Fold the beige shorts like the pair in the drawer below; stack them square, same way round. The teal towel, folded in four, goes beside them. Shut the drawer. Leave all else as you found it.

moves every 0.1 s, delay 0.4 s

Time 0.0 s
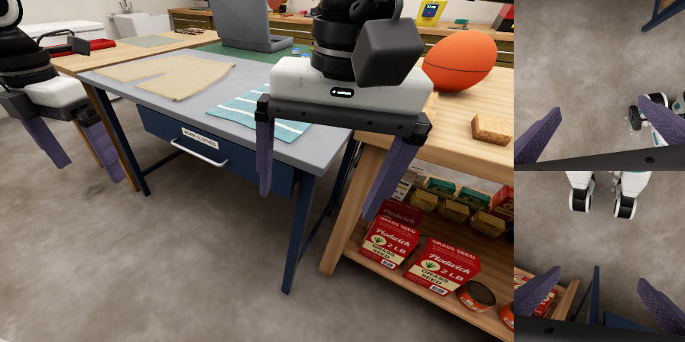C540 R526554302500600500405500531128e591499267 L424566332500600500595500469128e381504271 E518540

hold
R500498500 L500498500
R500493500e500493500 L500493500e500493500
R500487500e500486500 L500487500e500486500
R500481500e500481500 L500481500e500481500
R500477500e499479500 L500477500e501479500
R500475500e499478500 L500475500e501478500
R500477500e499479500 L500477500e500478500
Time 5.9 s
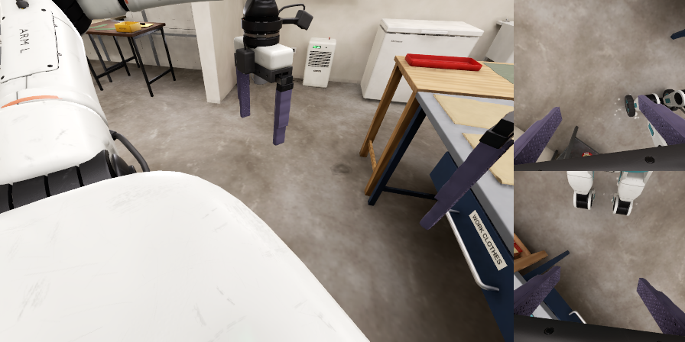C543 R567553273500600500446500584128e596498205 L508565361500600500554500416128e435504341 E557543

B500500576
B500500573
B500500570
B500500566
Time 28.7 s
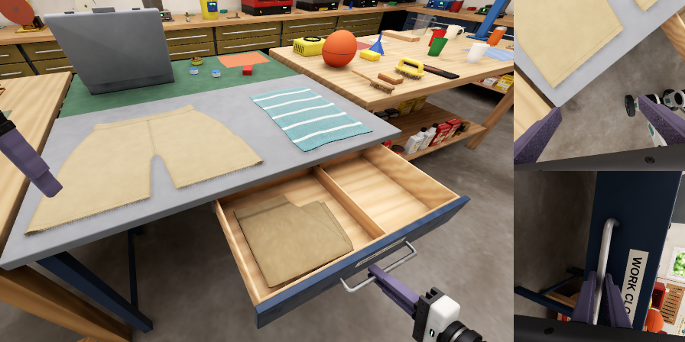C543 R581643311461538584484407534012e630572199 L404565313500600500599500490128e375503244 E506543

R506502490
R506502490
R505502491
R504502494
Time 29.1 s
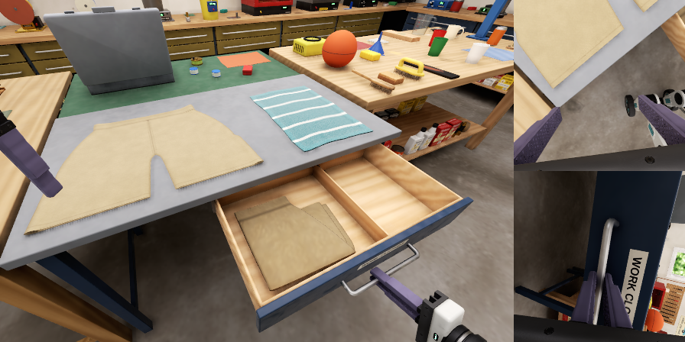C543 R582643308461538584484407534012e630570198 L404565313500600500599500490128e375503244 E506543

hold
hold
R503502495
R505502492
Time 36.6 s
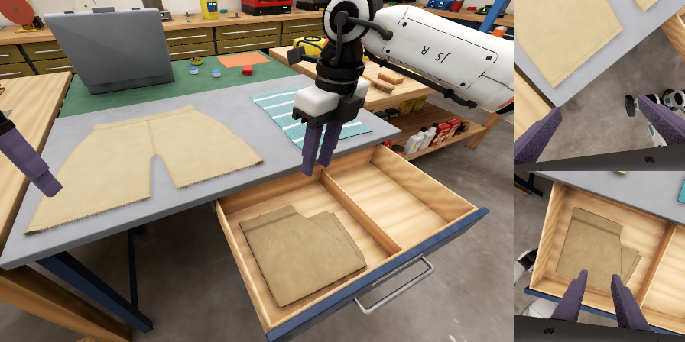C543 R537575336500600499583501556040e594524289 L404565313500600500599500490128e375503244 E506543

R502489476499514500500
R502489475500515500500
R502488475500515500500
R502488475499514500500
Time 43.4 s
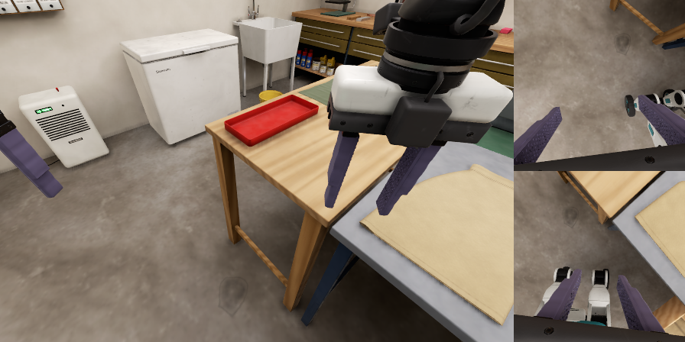C543 R540558298500600500598500481060e611508274 L404565313500600500599500490128e376503246 E506543

B500500427
L501500500 B500500424
B500500423
B500500423
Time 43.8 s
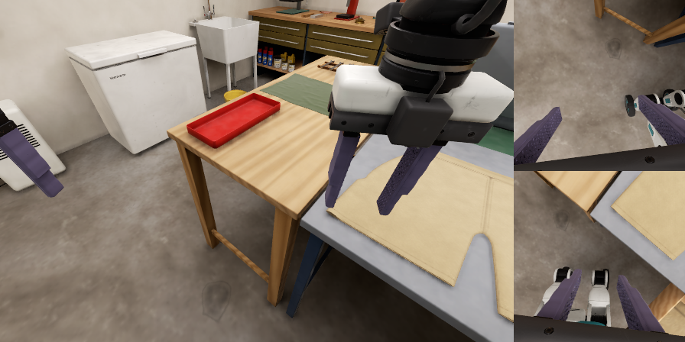C543 R540558298500600500598500481060e612508273 L404565313500600500599500490128e376503248 E506543

B500500425
B500500428
B500500433
B500500438
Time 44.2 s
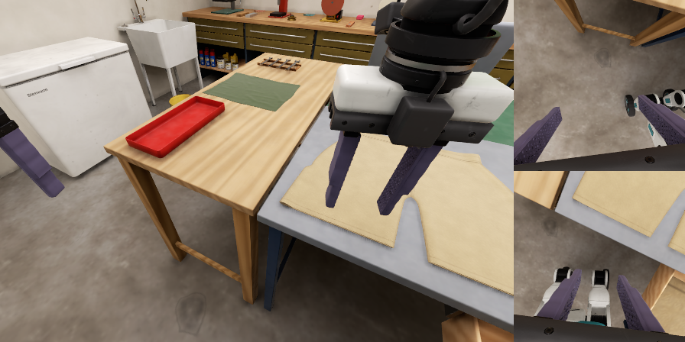C543 R540558298500600500598500481060e612508273 L405565313500600500599500490128e376502248 E506543

B500500445
L499500500 B500500454
B500500463
B500500473
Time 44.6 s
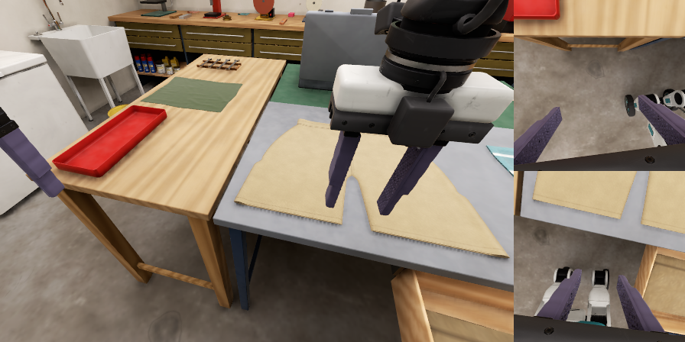C543 R540558298500600500598500481060e611508274 L405565313500600500599500490128e376502248 E506543

B500500483
R499500500 L499500499
hold
hold
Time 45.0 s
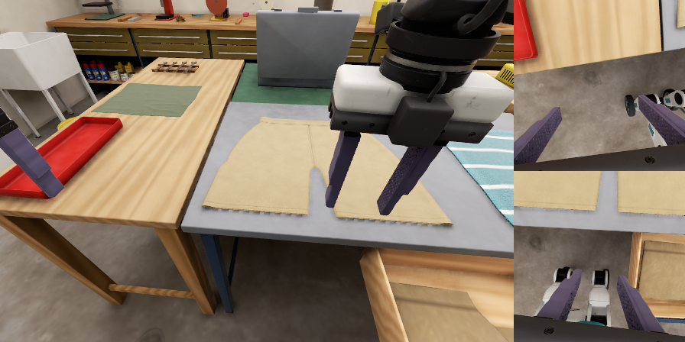C543 R540558298500600500598500481060e610508275 L404565313500600500599500490128e375503246 E506543

hold
hold
B503500500
B512500500
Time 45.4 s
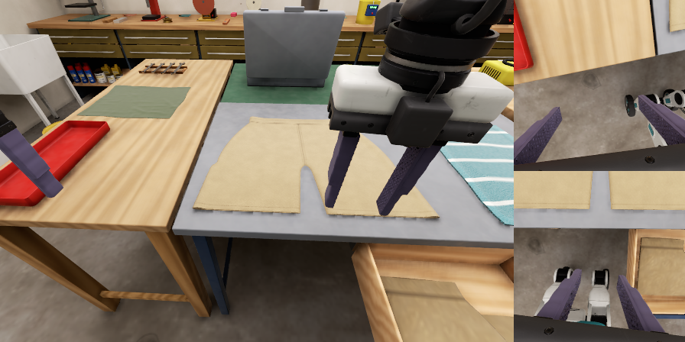C543 R540558298500600500598500481060e610508276 L404565313500600500599500490128e375503244 E506543

B526500500
B539500500
B549500500
B556500500
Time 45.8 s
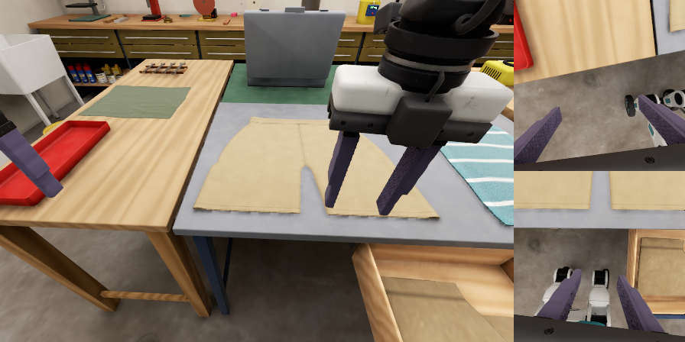C543 R540558299500600500598500481060e610508278 L404565313500600500599500490128e375503246 E506543

B560500500
B560500500
B558500500
B552500500
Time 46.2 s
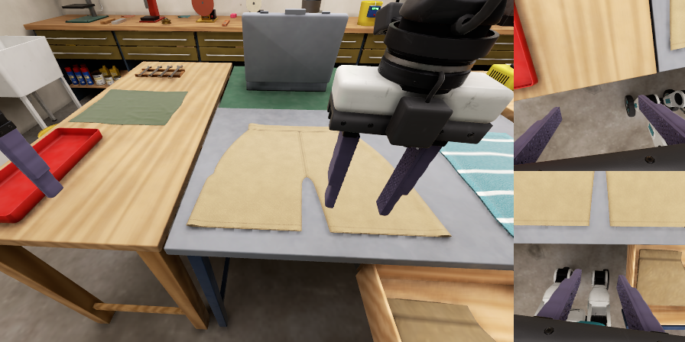C543 R540558298500600500598500481060e610508280 L404565313500600500599500490128e375503248 E506543

B544500500
B533500500
B521500500
B508500502
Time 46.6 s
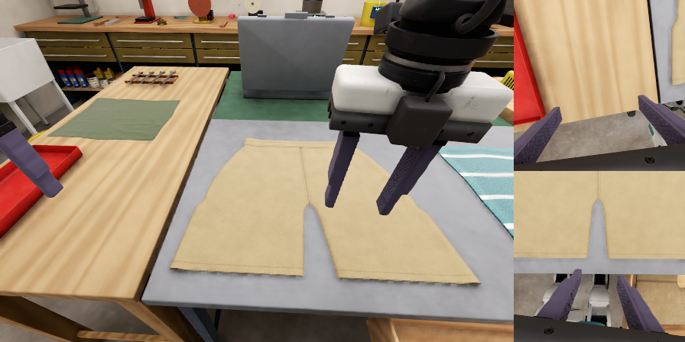C543 R540558298500600500598500481060e610508279 L404565313500600500599500490128e375503247 E506543

B500500511
B498500528
R499500500 L499500499 B500500544
B501500551
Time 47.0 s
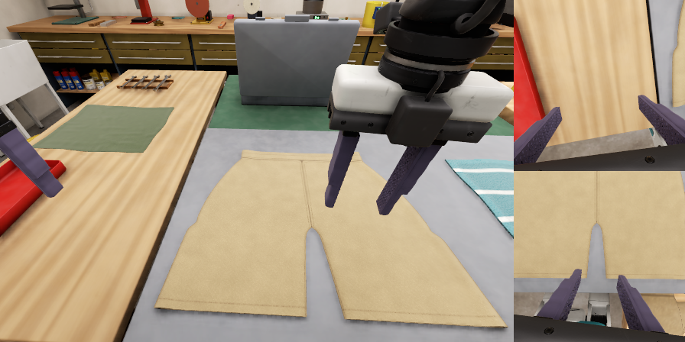C543 R540558298500600500598500481060e609508276 L404565313500600499599500490128e375503244 E506543

R499500501 L499501500 B501500547
B500500533
B500500514
R502500499 L502499501
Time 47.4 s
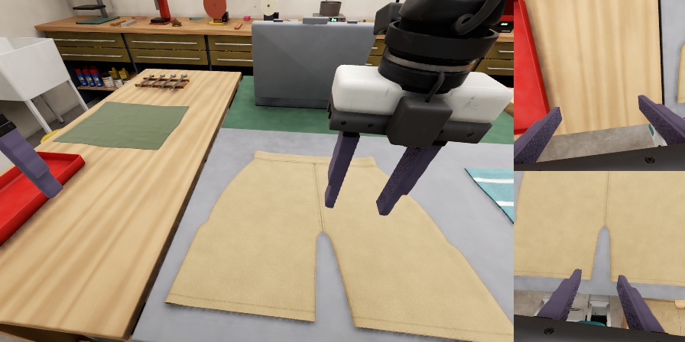C543 R540558298500600500598500481060e608508278 L404565313500600500599500490128e374503241 E506543

hold
R500500500
hold
hold
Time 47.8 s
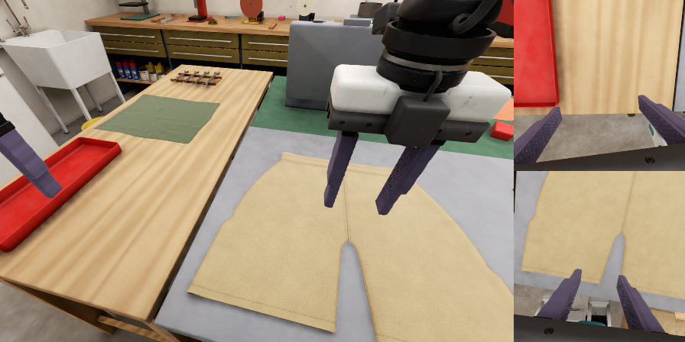C543 R540558299501600500598499481060e610508276 L404565313500600500599500490128e375503244 E506543

hold
hold
hold
L499501501501499499500
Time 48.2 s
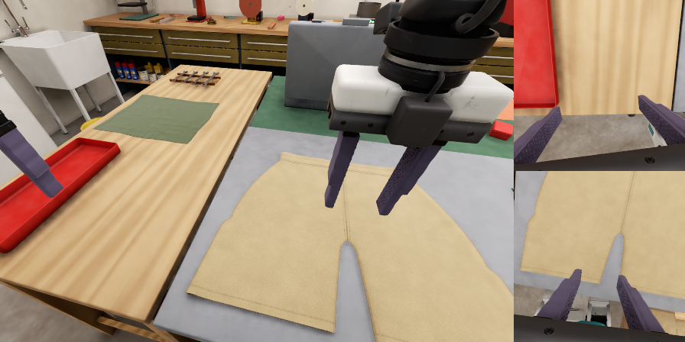C543 R540558298500600500598500481060e609508276 L404565313500600500599500490128e375503244 E506543

L498502502501497497500
L497504503502496495500e496508495
L497505504503495494500e495510493
L497506505503494493500e493515493
L498508506503493491500e493519494
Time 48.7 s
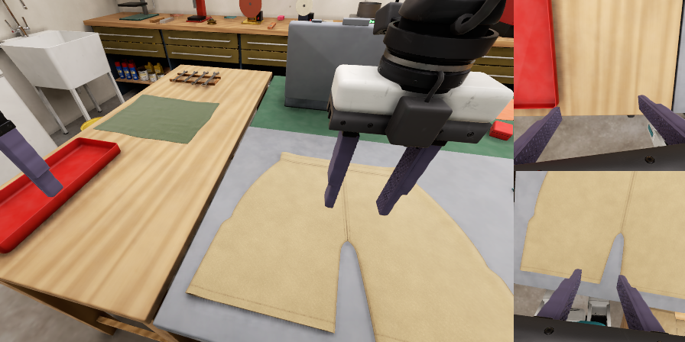C543 R540558298500600500598500481060e609508276 L404565313502600501600498492128e374505244 E506543

L500509509504493490500e493522494
L502510511504493489500e493524496
L505512513504493488500e494525498
L510514516504493487500e495529501
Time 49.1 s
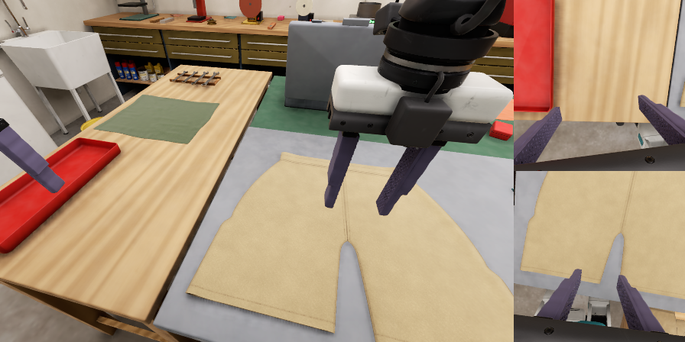C543 R540558298500600500598500481060e609508276 L403568316513599506599486501128e371511241 E506543

L515514519503494487500e496533505
L520513522503495486500e498532511
L526512524503496486500e500532513
L532509526503498486500e503531519
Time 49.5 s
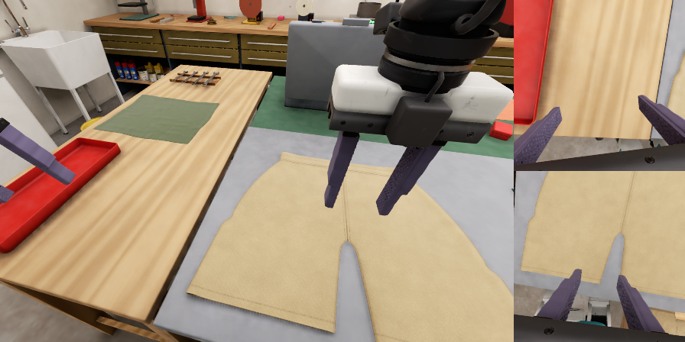C543 R540558298500600500598500481060e610508276 L405574322531594514594468510128e369523240 E506543

L537507529503499487500e506526523
L543504530503500489500e509522528
L547501530503502490500e511516530
L548498530504503492500e514511534
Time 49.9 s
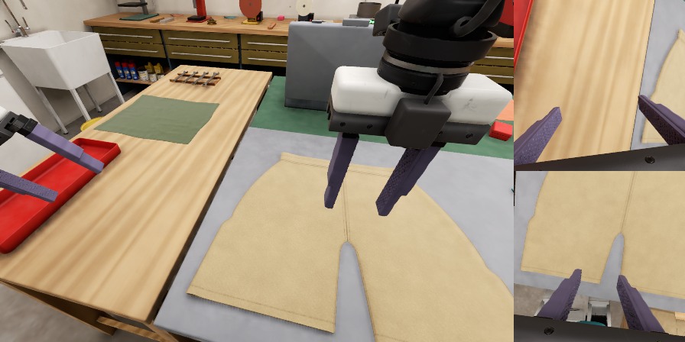C543 R540558298500600500598500481060e610508276 L417580332549585520584448513128e369538246 E506543

L548497530504504496500e516507534
L546499530505505500500e519502537
L541500531507505504500e520498535
L535501532509505508500e521491534
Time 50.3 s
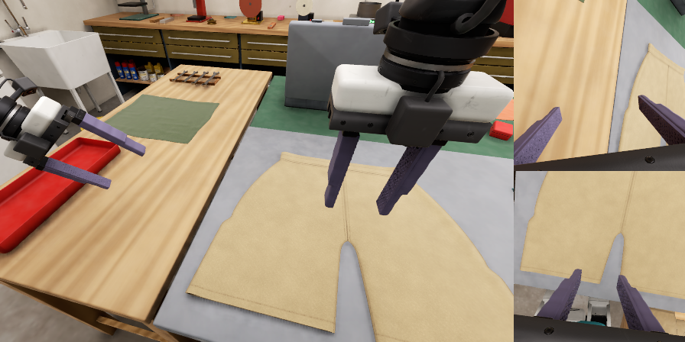C543 R540558298500600500598500481060e609508276 L437580345562575522575435509128e374546260 E506543

L528500533511506511500e522487532
L522499534512506514500e522484528
L516498534513505517500e522481525
L511494533514504517500e521480522
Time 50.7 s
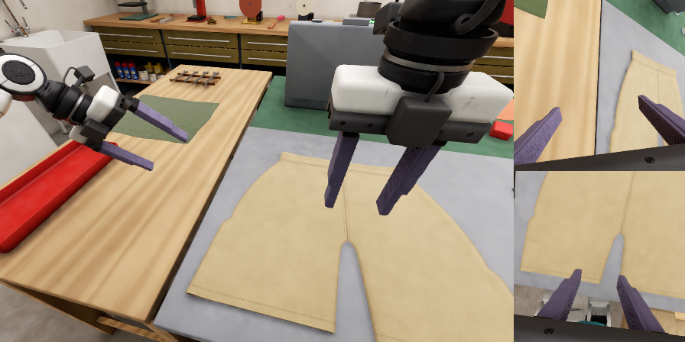C543 R540558298500600500598500481060e609508276 L456580359560576524579439496128e384544277 E506543

L506491532513504517500e520479519
Re500502500 L503488530513503516500e519479515
L502485526512503515500e516481511
L501485522511502513500e515482510
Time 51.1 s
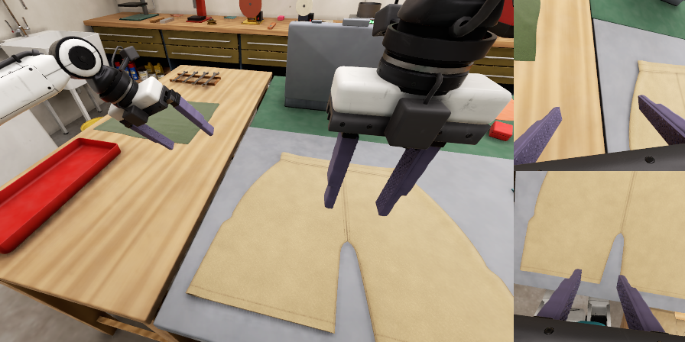C543 R540558298500600500598500481060e609508276 L463579374543583535590462479128e394537289 E506543

L500486518509502511500e512485507
L499488514507502508500e509489505
L499491510505501506500e506490502
L500495505503500503500e504495502
